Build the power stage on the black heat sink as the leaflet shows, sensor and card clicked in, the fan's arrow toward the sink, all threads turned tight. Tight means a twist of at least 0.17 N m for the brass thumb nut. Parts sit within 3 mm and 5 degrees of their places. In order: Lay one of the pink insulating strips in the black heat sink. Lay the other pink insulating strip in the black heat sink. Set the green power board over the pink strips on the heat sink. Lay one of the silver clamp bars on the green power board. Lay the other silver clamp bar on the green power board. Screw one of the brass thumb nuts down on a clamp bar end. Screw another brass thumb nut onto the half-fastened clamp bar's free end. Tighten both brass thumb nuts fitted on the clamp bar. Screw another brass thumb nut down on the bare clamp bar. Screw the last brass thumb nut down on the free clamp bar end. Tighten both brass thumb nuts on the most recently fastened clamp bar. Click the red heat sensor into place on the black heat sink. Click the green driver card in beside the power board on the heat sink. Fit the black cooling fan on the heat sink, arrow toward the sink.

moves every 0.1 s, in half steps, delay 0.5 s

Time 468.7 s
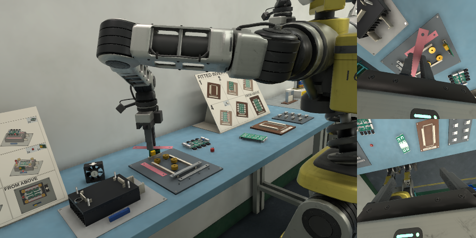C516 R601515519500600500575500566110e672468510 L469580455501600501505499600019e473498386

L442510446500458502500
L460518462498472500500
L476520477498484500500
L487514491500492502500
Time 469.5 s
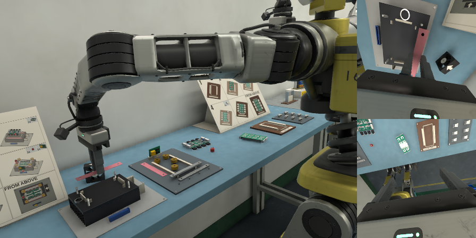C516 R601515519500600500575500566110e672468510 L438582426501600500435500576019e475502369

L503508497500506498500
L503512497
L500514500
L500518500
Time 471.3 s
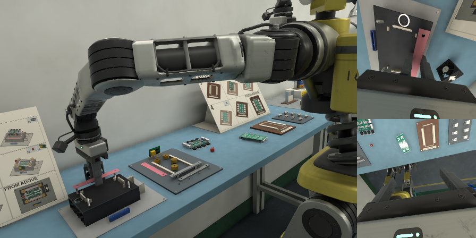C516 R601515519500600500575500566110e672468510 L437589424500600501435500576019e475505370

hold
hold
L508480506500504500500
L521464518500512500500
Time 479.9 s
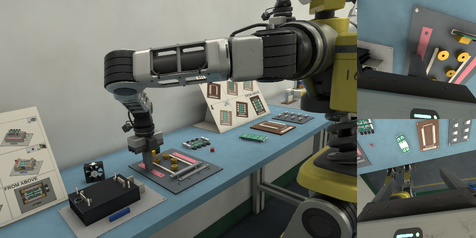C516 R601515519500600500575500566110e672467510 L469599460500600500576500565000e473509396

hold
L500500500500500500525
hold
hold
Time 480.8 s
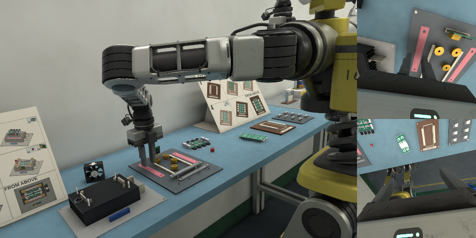C516 R601515519500600500575500566110e672467510 L470594460500600500576500565025e473508396

L500520500
L500514500
L500508500
L500504500
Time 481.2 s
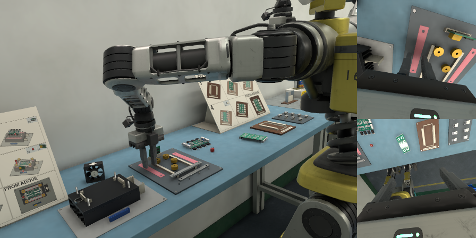C516 R601515519500600500575500566110e672468510 L471598461500600500575500566025e473508398

hold
hold
L500502500500500500490
hold
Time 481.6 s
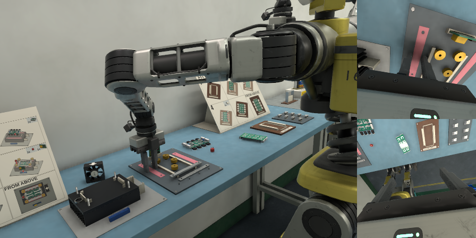C516 R601515519500600500575500566110e672467510 L471601461500600500575500566025e473510399

hold
hold
L500488500
L500466500500500500493
L495438497500494500504
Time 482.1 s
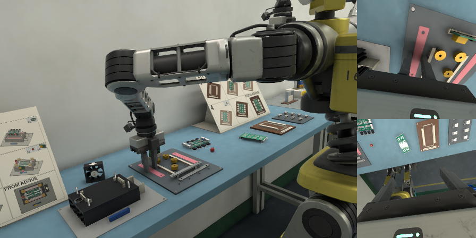C516 R601515519500600500575500566110e672467510 L471601461500600500575500566019e473510399

L489416488500484500500
L472418468500460500500e499460451
L447442441498426500500e500470440
L428468423498404499500e503490427
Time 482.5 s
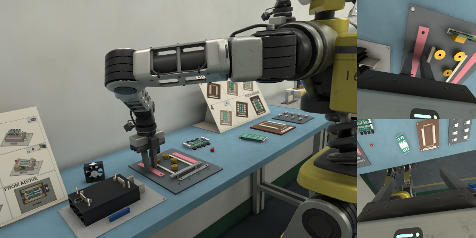C516 R601515519500600500575500566110e672468510 L471598461500600500575500566019e473509398

L422488414500398498500e506496431
L422498414500400500500
L425502419500404502500
L433506428500414500500
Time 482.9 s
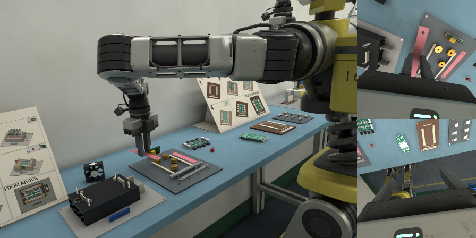C516 R601515519500600500575500566110e672468510 L466583456500600500558500582019e473503391

L444508439498426500500
L458512454498444500500
L472520470500464502500
L486518485500482502500
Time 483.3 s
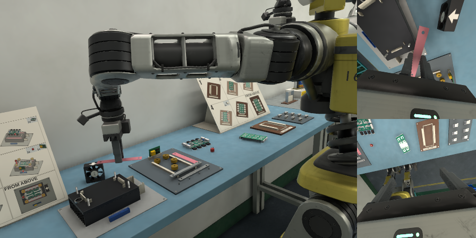C516 R601515519500600500575500566110e672468510 L449580438501600500485500599019e474501375

L495510495
hold
L500500500
L500498500500500500500
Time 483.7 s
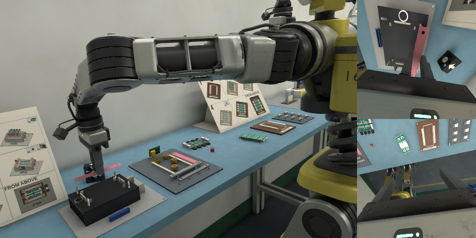C516 R601515519500600500575500566110e672468510 L438583425500600501437500578019e475504368

L500500500
L500504500
L500510500
L500512500
L500516500e498498509
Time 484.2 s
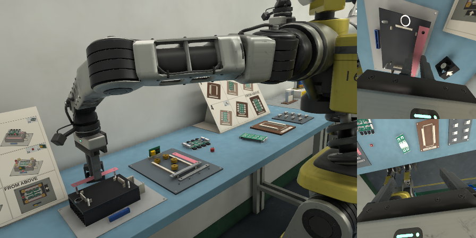C516 R601515519500600500575500566110e672468510 L437584424500600500435499576019e475504368

L500520500
L500518500
L502516500
L500510502
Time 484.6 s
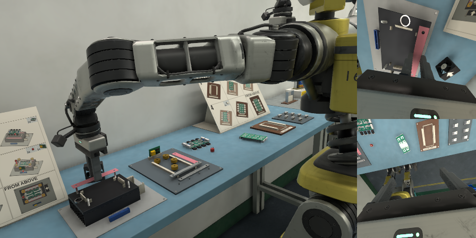C516 R601515519500600500575500566110e672468510 L437586424500600500435500576019e475505368

L500506500
L500504500
hold
hold
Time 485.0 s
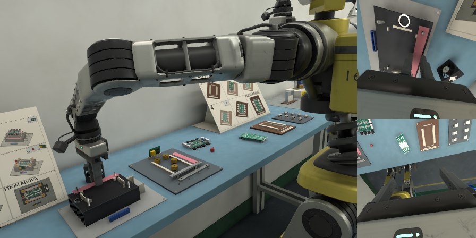C516 R601515519500600500575500566110e672468510 L437590424500600500435500576019e475505370

hold
L500500500498500500510
L500500500498500500506
hold
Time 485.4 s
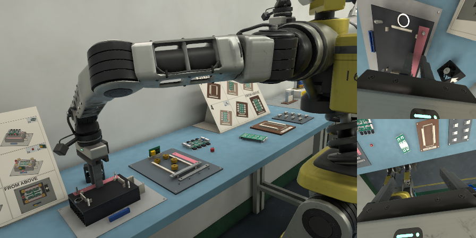C516 R601515519500600500575500566110e672468510 L437591424500600500435499576019e475506370

hold
L502488501
L508466506500498500500
L526452523500484500500
L552456547500462500500
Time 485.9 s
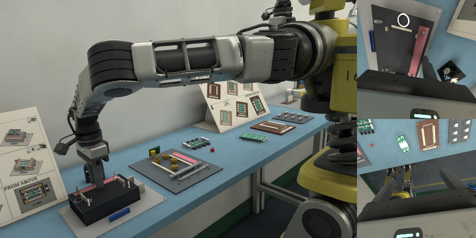C516 R601515519500600500575500566110e672468510 L437591424500600500435500576025e475506371

L574470569500446500500e495480524
L587484580500440500500e491484541
L592494583502438500500e491488549
L594500582501436498500e492492560
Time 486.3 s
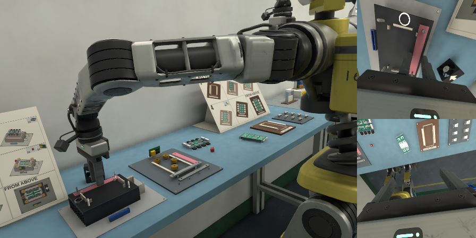C516 R601515519500600500575500566110e672468510 L439586425499600500433500574025e475504369

L592500583500436498500e493492576
L592500583500436500500e497492583
L592500583502436500500e504492583
L594502582502436500500e509494590
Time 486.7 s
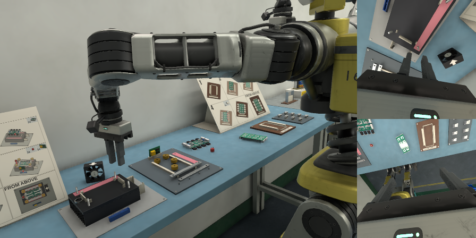C516 R601515519500600500575500566110e672467510 L455580441499600500409499542025e474500377

L589508579500438500500e514502591
L584520575502440500500e519510590
L570536561502446500500e523516581
L550548546500454500500
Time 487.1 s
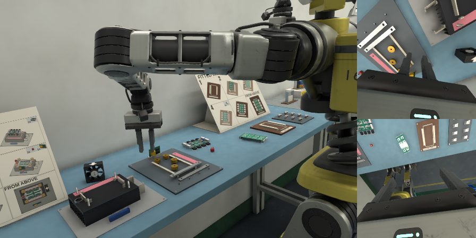C516 R601515519500600500575500566110e672468510 L476580459499600500400499495025e473499395

L529550528502468500500
L513546511502484500500
L505532503
hold
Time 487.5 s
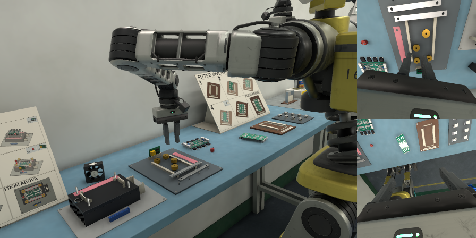C516 R601515519500600500575500566110e672468510 L495584476499600500413499452025e478500415

hold
hold
hold
L500512500
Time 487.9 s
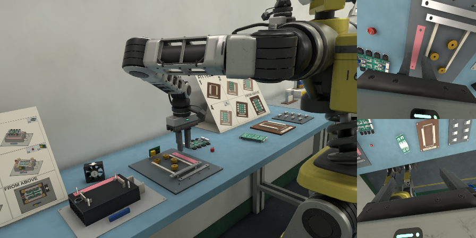C516 R601515519500600500575500566110e672467510 L501594481499600500424499435025e480506421

L500522500500498498500
L500524500
L500520500
L500518500
